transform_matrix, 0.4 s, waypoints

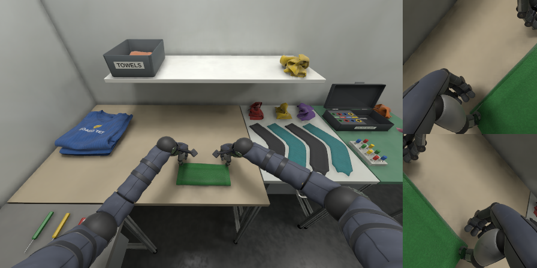R 608 -120 37, -5 -1 -100, 96 26 -5, 27, tips 15 26 124, 21 67 125, 4 67 125, -12 68 121, -28 69 110. L 613 90 37, -5 2 -100, -96 27 5, 26, tips 15 -26 124, 21 -68 125, 4 -68 125, -13 -68 121, -28 -70 109. Base. Head 0 43. Camera 133 0 665, 73 0 -68, 0 -100 0
right matrix: -0.258 0.965 -0.051 0.608 0.966 0.257 -0.010 -0.120 0.004 -0.052 -0.999 0.037; gripper: 0.027; thumb: 0.015 0.026 0.124; index: 0.021 0.067 0.125; middle: 0.004 0.067 0.125; ring: -0.012 0.068 0.121; little: -0.028 0.069 0.110
left matrix: -0.275 -0.960 -0.052 0.613 -0.961 0.275 0.020 0.090 -0.005 0.055 -0.998 0.037; gripper: 0.026; thumb: 0.015 -0.026 0.124; index: 0.021 -0.068 0.125; middle: 0.004 -0.068 0.125; ring: -0.013 -0.068 0.121; little: -0.028 -0.070 0.109
base: 0.000 0.000 0.000
head: -0.001 0.749

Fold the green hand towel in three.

right matrix: -0.258 0.965 -0.049 0.632 0.966 0.258 -0.010 -0.133 0.003 -0.050 -0.999 0.065; gripper: 0.026; index: 0.021 0.068 0.125
left matrix: -0.274 -0.961 -0.049 0.639 -0.962 0.273 0.020 0.091 -0.006 0.053 -0.999 0.065
head: 0.001 0.750
